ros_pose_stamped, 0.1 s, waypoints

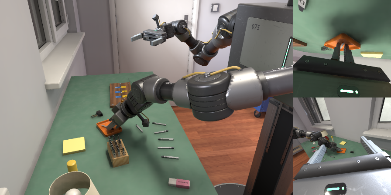R 412 -446 298, 81 59 -7, 59 -81 4, 110. L 625 -204 20, 49 -45 -74, 67 74 0, 13. Camera 707 550 527, -27 -85 -45, -95 30 -1
right_pose: {position: {x: 0.4120, y: -0.4461, z: 0.2975}, orientation: {x: -0.691, y: -0.239, z: -0.653, w: 0.198}}
right_gripper: {position: 0.1100}
left_pose: {position: {x: 0.6249, y: -0.2044, z: 0.0197}, orientation: {x: 0.337, y: 0.871, z: -0.130, w: 0.334}}
left_gripper: {position: 0.0127}

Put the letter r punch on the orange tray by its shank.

right_pose: {position: {x: 0.4119, y: -0.4457, z: 0.2978}, orientation: {x: -0.691, y: -0.239, z: -0.653, w: 0.198}}
left_pose: {position: {x: 0.6248, y: -0.2046, z: 0.0204}, orientation: {x: 0.335, y: 0.871, z: -0.129, w: 0.335}}
left_gripper: {position: 0.0128}
